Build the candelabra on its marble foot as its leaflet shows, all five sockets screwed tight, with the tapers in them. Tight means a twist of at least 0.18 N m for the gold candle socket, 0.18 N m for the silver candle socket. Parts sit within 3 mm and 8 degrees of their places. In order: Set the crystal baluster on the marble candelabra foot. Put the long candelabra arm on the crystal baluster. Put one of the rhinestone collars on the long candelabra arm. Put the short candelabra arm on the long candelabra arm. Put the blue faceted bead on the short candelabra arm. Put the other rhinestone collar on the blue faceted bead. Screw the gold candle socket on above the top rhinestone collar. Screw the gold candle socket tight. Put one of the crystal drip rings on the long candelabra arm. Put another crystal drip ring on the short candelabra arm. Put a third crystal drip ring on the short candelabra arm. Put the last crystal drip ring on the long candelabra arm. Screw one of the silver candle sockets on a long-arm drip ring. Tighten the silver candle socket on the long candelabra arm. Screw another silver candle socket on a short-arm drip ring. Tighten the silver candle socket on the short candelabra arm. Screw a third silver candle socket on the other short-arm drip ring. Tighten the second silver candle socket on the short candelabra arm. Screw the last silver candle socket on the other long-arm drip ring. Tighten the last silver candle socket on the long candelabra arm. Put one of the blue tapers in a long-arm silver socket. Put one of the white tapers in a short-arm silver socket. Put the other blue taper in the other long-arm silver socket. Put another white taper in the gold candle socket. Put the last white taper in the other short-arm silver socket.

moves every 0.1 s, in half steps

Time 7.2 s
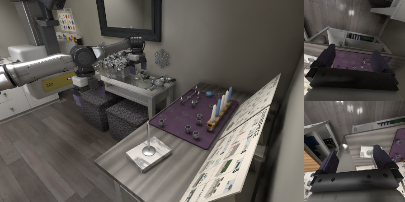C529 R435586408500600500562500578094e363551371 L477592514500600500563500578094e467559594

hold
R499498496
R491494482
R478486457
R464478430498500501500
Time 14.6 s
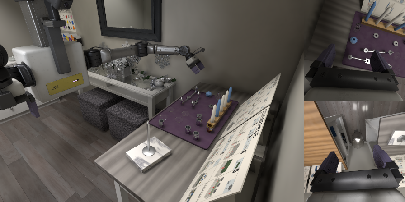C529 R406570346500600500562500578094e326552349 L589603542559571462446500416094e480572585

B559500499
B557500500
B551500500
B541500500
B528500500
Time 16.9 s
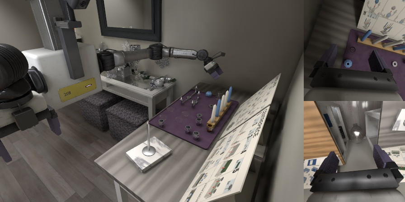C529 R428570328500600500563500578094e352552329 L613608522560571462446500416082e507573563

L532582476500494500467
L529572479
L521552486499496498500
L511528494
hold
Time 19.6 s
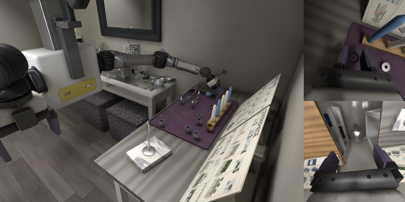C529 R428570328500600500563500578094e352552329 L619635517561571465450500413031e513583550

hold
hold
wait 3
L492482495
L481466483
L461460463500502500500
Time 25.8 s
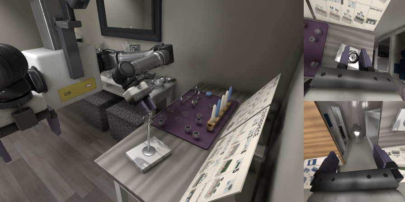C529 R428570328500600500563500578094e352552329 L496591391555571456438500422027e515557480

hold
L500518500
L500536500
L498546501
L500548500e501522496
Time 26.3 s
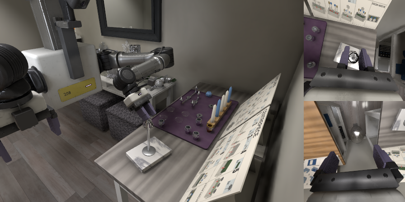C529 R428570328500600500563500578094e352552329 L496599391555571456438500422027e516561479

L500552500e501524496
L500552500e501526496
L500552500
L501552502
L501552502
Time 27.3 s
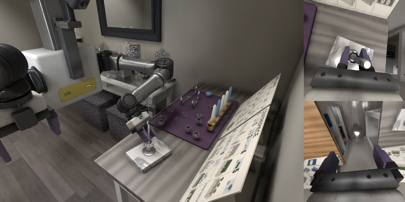C529 R428570328500600500563500578094e352552329 L496625391555571456438500422027e516577478

L502522499
L502514499
L500506500
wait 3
L501502502500500500516
hold
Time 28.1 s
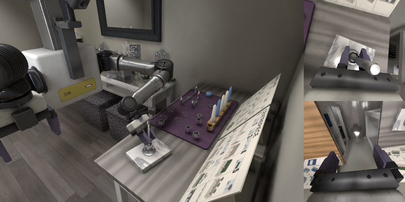C529 R428570328500600500563500578094e352552329 L496628391555571456438499422027e516578478

hold
hold
hold
hold
hold
hold
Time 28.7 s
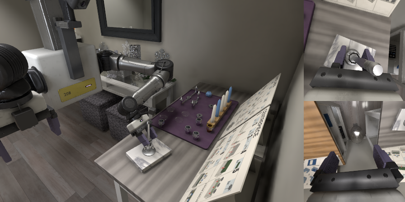C529 R428570328500600500563500578094e352552329 L496629391555571456438499422043e516579478

L488484509
L475468520
L468456529
L469450537
Re500500500 L493450558e515464541
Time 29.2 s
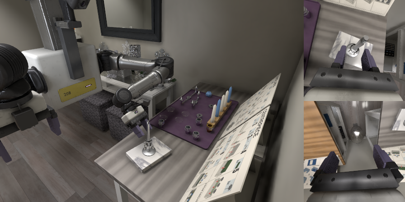C529 R428570328500600500563500578094e352552329 L490620397555571456438499422043e517574479

L525456576500500500503e525462580
L553468587
L563480586
L567488584
L570492583e502492623
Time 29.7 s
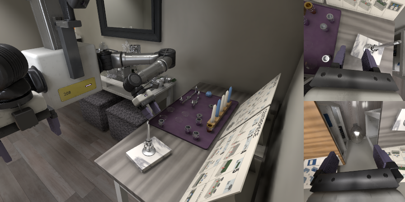C529 R428570328500600500563500578094e351551329 L502612419555571455438499422046e522569508

L572496582502500499500e494494624
L572498582e487500622
L572498582e478502621
L572500580e470502617
L567502586e462510614
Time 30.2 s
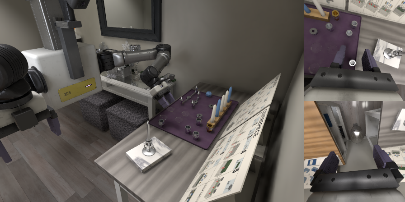C529 R428571328500600500563500578094e352552329 L522611442555571456437500422046e518569541

L564496589e455508606
L560500591e449506601
L554502591
L551498594
L548500597
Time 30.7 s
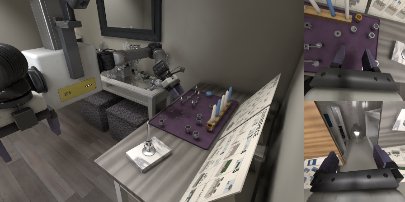C529 R428570328500600500563500578094e351552329 L538611467555571456437500422046e504571568

L544500599
L540500600
L539500601
L539504601e432514552
L538516599e440516545
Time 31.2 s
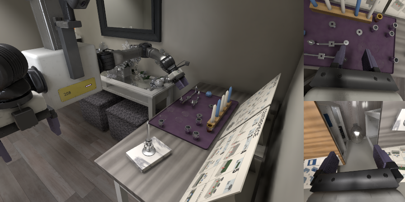C529 R428570328500600500563500578094e352552329 L549611492555571456437500422046e485574586

L538530595
L538548588
L537560580
L536570570
L533574561
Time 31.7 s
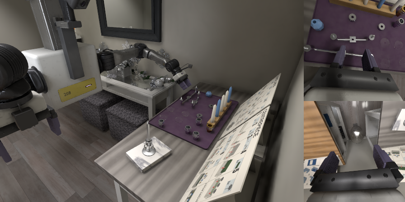C529 R428570328500600500563500578094e352552329 L560625518555571456437500422046e476576592

L527560546
L517542530
L508522516
L502508506
L500502500
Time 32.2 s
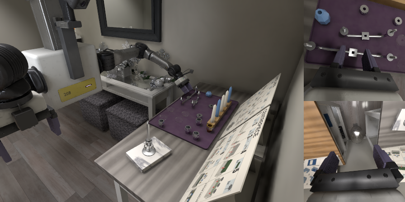C529 R428570328500600500563500578094e352552329 L565635525555571456437500422046e477575592

hold
hold
hold
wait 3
L500514500499500498500
L500530500
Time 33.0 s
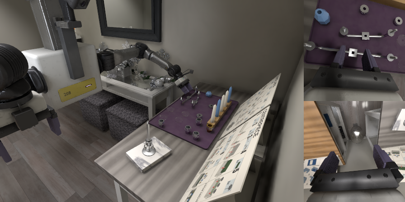C529 R428570328500600500563500578094e352552329 L565636525555571456438500422046e478575592

L499540498
L499540498
L500532500
L501520502
L500510500
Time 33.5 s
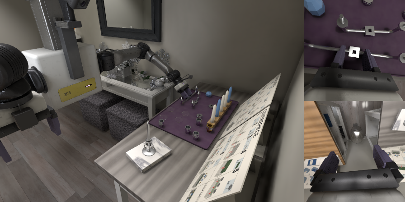C529 R428570328500600500563500578094e352552329 L564645525555571456438500422046e481575590

hold
hold
L500498500500500500460
L500498500500500500460
L500500500500500500460
hold
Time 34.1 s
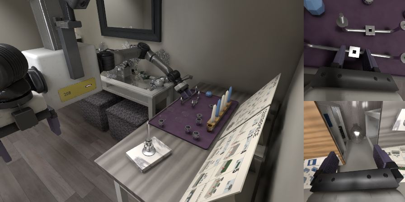C529 R428570328500600500563500578094e352552329 L564645525556571456438500422046e481575589

hold
L500500500500500500463
hold
hold
hold
hold
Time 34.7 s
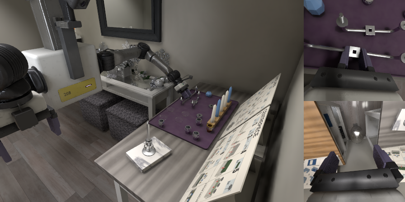C529 R428570328500600500563500578094e352552329 L564645525556571456438500422027e481575589

L498480494500502500500e489506506
L491456482500504500500
L482442456500510500500
L474434433500514500500
L468430422500516500500
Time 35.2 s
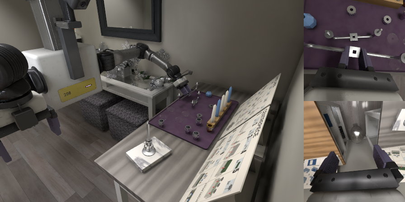C529 R428570328500600500563500578094e352552329 L560632514552571452431501427027e479576591

L466430419498516501500
L466432419498516501500
L466432419500516500500
L466432419500518500500
L467432420500518500500
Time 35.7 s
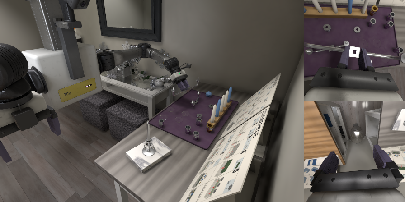C529 R428570328500600500563500578094e352552329 L550613492543571444421500439027e485574587

L465430421500516500500
L464432419500516500500
L461436416500516500500
L459442415498514501500
L454452413498510501500e547476447
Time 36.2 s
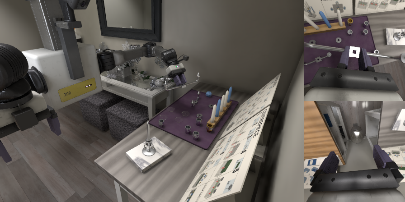C529 R428570328500600500563500578094e352552329 L539596469535571439413500450027e497571576

L449462412500506500500e548470440
L444472410
L442480410
L438486410
L438492410498498501500e546474409
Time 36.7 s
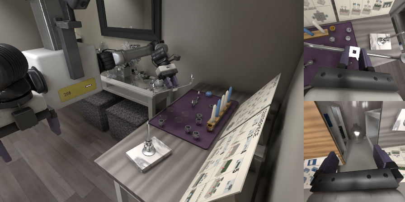C529 R428570328500600500563500578094e352552329 L525590447534571438412500452027e510564557

L436498412498496501500e542472404
L435502415500494500500e538474393
L433506416500492500500e533478384
L433510414500492500500e525482376
L433512416500492500500e517488371
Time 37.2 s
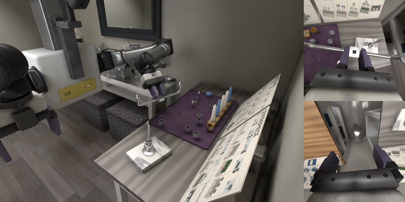C529 R428570328500600500563500578094e352552329 L507591423538571440416500446027e520558526

L434514418500490500500e508490369
L435516419500490500500e497492369
L436518423500490500500e489496376
L449514440500492500500e486498401
L464510460500494500500
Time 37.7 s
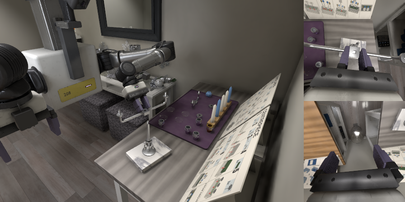C529 R428570328500600500563500578094e352552329 L489596401544571445421500438027e519556493

L482504481
hold
hold
hold
hold
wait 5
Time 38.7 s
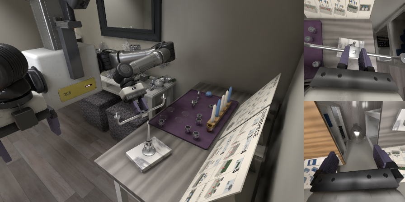C529 R428570328500600500563500578094e352552329 L488596400544571445422500438027e518556489

L512500485
L522502473499498498500
L523506470
L519510476
L512510487
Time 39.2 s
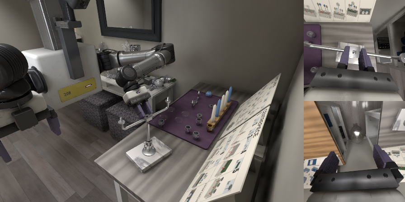C529 R428570328500600500563500578094e352552329 L493598394545570445422501437027e518558487

L505508496500500500500
L499508498
L497510499
L500512500
L501516502
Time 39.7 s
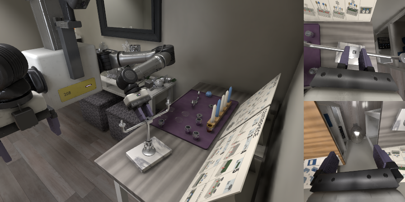C529 R428570328500600500563500578094e352552329 L493600393545571445422501437027e518560486

L500510500e500498500
hold
hold
hold
L500508500
L500518500
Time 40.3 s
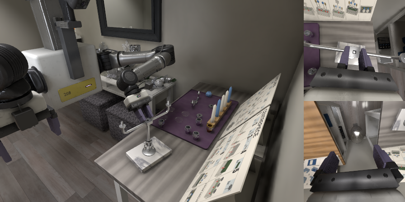C529 R428570328500600500563500578094e352552329 L493602393545570445422501437027e518560486

L500526500
L500532500
L500544500
L500552500
L500554500e501530496
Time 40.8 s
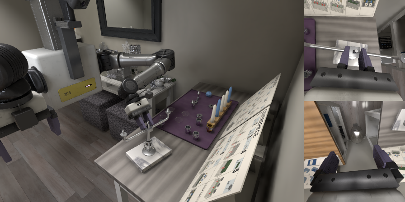C529 R428570328500600500563500578094e352552329 L493611394545571445422501437027e518567485

L500552500e501526496
L502544499
L502534499
L502526499
L502516499
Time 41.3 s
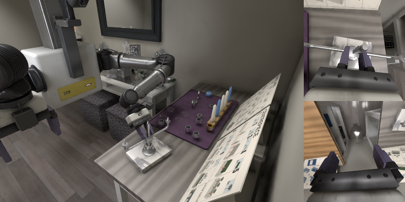C529 R428570328500600500563500578094e351551329 L493623394545571445422501437027e518574484

L500506500
hold
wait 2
L502502499502500499513
hold
hold
